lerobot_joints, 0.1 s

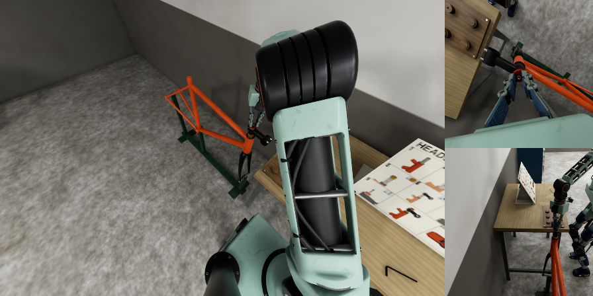R joints -68 44 -30 82 24 61 168, 408 431 150, -1 0 -100, -70 71 1, 17. Torso joints 392. Base. Camera -33 185 684, 36 39 -85, 73 -68 0
{"j1.pos": -67.8, "j2.pos": 44.1, "j3.pos": -30.2, "j4.pos": 81.8, "j5.pos": 24.0, "j6.pos": 60.8, "j7.pos": 168.0, "grip.pos": 12, "t1.pos": 392.3, "forward.pos": 0.0, "left.pos": 0.0, "turn_left.pos": 0.0}

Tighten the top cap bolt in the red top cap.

{"j1.pos": -67.8, "j2.pos": 44.1, "j3.pos": -30.1, "j4.pos": 81.8, "j5.pos": 23.9, "j6.pos": 60.8, "j7.pos": 167.5, "grip.pos": 17, "t1.pos": 392.3, "forward.pos": 0.0, "left.pos": 0.1, "turn_left.pos": 0.0}
